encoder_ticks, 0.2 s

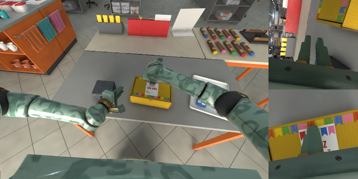R joints 61 17 -74 83 58 -96 -80, 576 -84 97, 50 -7 -86, -13 -99 1, 0. L joints 65 44 -111 125 -10 -78 39, 450 93 153, 88 -37 -31, -31 4 -95, 12. Torso joints 377. Base. Camera 125 4 605, 59 3 -81, 6 -100 0
2742,2246,1210,2991,2703,961,1134,0,2786,2545,791,3467,1937,1159,2493,12,377,0,0,2048

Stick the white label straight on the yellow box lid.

2761,2270,1230,3052,2759,889,1162,40,2794,2552,799,3487,1956,1153,2479,46,377,0,0,2048
